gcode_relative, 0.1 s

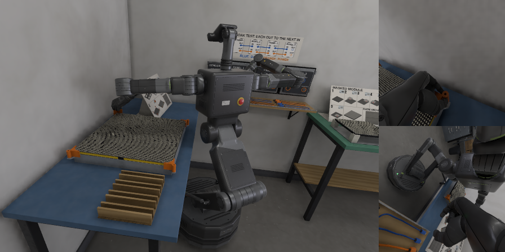R 288 -333 292, 58 35 -73, -71 65 -26, 21, tips 15 22 124, 15 72 125, 6 43 74, -10 40 66, -21 39 60. L 485 549 92, 47 15 -87, 25 -97 -3, 1, tips 15 -36 124, 16 -60 125, 7 -45 63, -10 -43 56, -22 -42 51. Base. Camera -919 685 651, 80 -41 -44, -43 -90 7

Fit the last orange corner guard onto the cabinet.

T1 G91 G1 X0.0 Y0.0 Z0.0 A0.0 B0.0 C0.0 S21.1
T2 G91 G1 X0.0 Y-0.5 Z-1.1 A0.0 B0.0 C0.0 S0.0
